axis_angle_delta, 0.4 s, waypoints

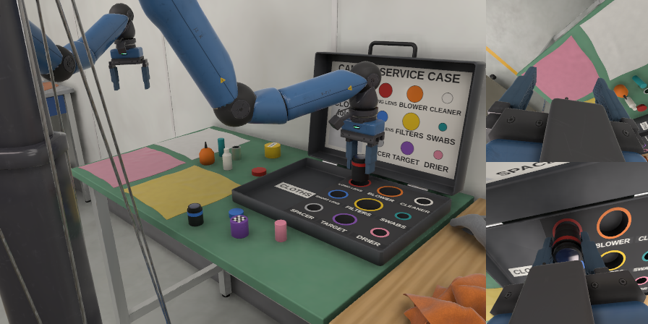R 254 -660 73, 0 0 -100, -68 -73 0, 43. L 623 38 231, 0 0 -100, 0 -100 0, 94. Base. Camera -799 -476 498, 93 10 -36, 9 -99 -6

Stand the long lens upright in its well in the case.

right position: 0.0 0.0 -0.6; rotation: -0.79 0.49 0.37 0.4; gripper: 3.4
left position: -0.1 0.0 0.0
base: 0.0 0.0 0.0
